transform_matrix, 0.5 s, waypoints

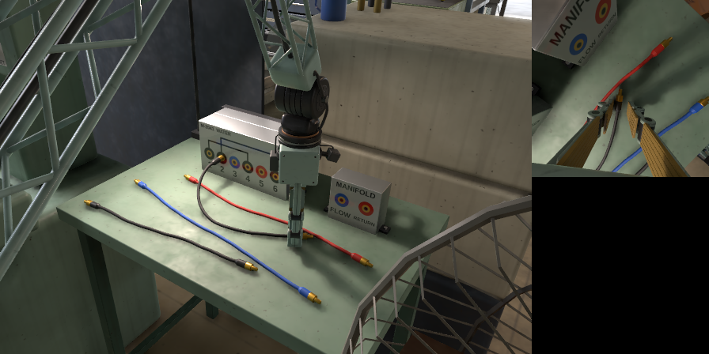R 798 45 24, 0 0 -100, -86 -51 0, 34. Base. Camera 55 -376 675, 71 48 -51, 57 -82 1
matrix: 0.510 -0.860 -0.001 0.798 -0.860 -0.510 0.001 0.045 -0.001 0.000 -1.000 0.024; gripper: 0.034
base: 0.000 0.000 0.000

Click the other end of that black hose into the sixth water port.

matrix: 0.510 -0.860 0.000 0.798 -0.860 -0.510 0.001 0.045 -0.001 0.000 -1.000 0.025; gripper: 0.000
base: 0.000 0.000 -0.001
